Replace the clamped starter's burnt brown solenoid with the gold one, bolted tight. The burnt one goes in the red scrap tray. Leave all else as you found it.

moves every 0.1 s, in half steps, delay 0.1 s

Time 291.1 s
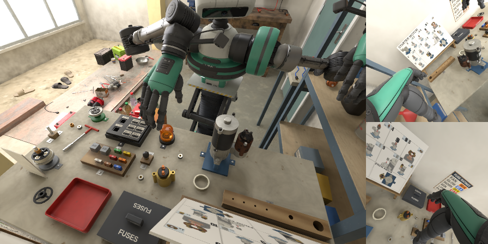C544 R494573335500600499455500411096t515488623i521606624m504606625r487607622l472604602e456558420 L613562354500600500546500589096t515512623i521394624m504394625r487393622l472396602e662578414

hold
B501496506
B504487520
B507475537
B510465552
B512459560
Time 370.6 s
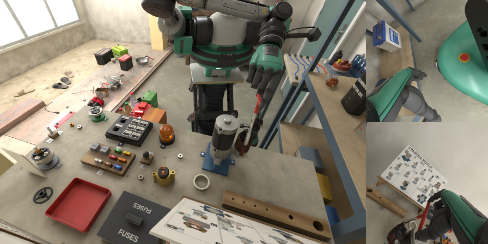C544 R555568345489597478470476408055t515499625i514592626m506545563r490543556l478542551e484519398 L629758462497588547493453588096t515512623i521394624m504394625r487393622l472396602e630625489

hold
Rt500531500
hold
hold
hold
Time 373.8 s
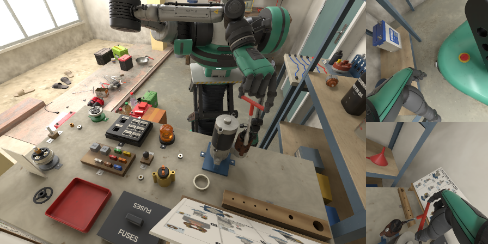C544 R550569343505598481540481410055t514498625i514592626m506545563r490543556l478542551e457531402 L629758462497588547493453588096t515512623i521394624m504394625r487393622l472396602e630625489

R508498484508500504500
R513500478515500506500
R513500475516500508500
R510500477513500508500
R508500484511500504500
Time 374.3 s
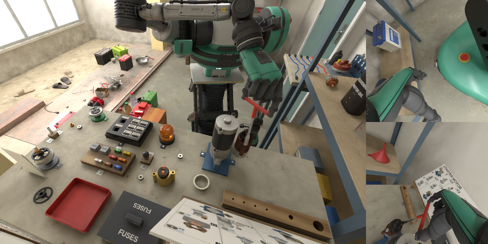C544 R552569338499600492541493409055t514498625i514592626m506545563r490543556l478542551e465530398 L629758462497588547493453588096t515512623i521394624m504394625r487393622l472396602e630625489

R504502489
R502502496
R500502500500500500500
hold
hold
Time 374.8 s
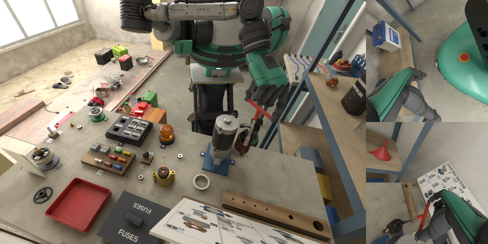C544 R553569337498600497541498409055t514499625i514592626m506545563r490543556l478542551e467531397 L629758462497588547493453588096t515512623i521394624m504394625r487393622l472396602e630625489

hold
R499502498t501516501i501486501
Rt500501500i500500501
Rt500499500i500501500
Rt500498500i500501500
R500502500t500498500i500501500
Rt500498500i500502500
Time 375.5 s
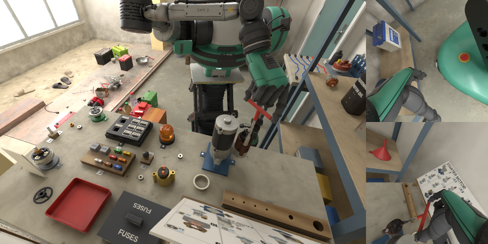C544 R553569337498600497541498409059t514496625i514595626m506545563r490543556l478542551e466531397 L629758462497588547493453588096t515512623i521394624m504394625r487393622l472396602e630625489

Rt500494499i500509499m500499504r500498504l501498502
Rt501494499i501509498m500500506l500499503
Rt501495499m500500506r500498507l501498505
Rm500500506r500500504l500499503
Ri500501500m500499505r500500504
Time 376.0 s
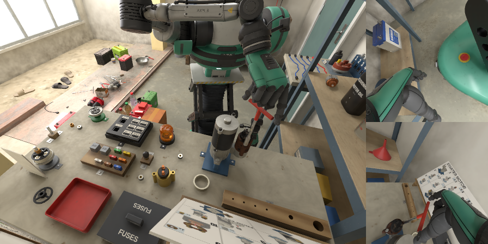C544 R553569337498600497541498409071t515489623i515605624m506545569r490541561l478540555e466531397 L629758462497588547493453588096t515512623i521394624m504394625r487393622l472396602e630625489

Ri500501500m500499504r500500502l500500502
Rt500499500r500500502
Rr500500502
Rl500500502
Rr500499501
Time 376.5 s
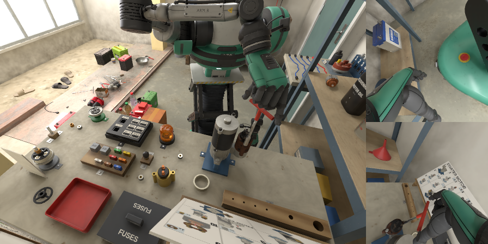C544 R553569337498600497541498409072t515488623i515606624m506543574r490541565l478540558e466531397 L629758462497588547493453588096t515512623i521394624m504394625r487393622l472396602e630625489

Rl501500501
Rl501499501
R487500500502500499500
R465500497505500496500
R455504507505498496500
